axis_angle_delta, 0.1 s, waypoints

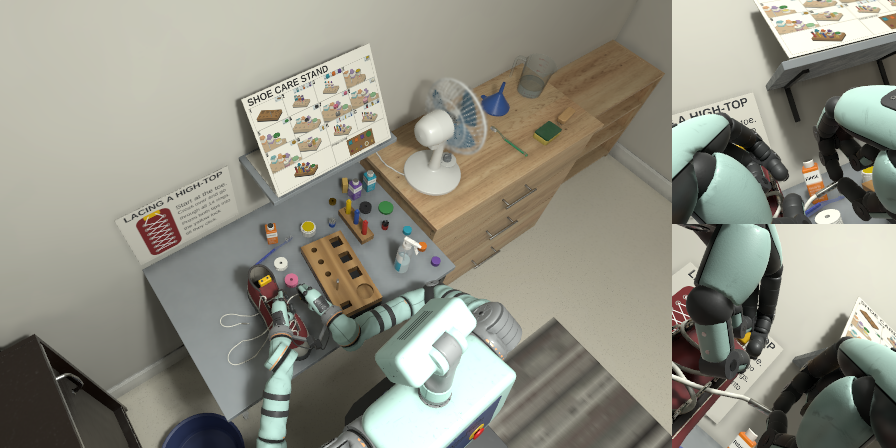R 540 7 141, 80 7 -59, 59 0 81, 0, tips 15 31 91, 16 43 92, 6 37 55. L 532 48 151, 41 -63 -66, -82 7 -57, 6, tips 15 -26 90, 15 -53 92, 5 -37 62. Base. Camera -18 365 1505, 42 -36 -83, -62 -78 3

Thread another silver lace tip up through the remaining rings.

right position: -0.3 0.0 0.5; rotation: -0.66 0.02 -0.75 6.4; thumb: 0.1 0.4 -0.2; index: 0.1 -0.3 -0.2; middle: 0.0 0.1 -0.1
left position: 0.5 -1.0 -0.2; rotation: -0.81 0.07 -0.59 6.6; gripper: 0.6; thumb: 0.0 0.0 0.0; index: 0.0 0.1 0.0; middle: 0.0 0.0 0.0
base: -0.1 0.0 0.0
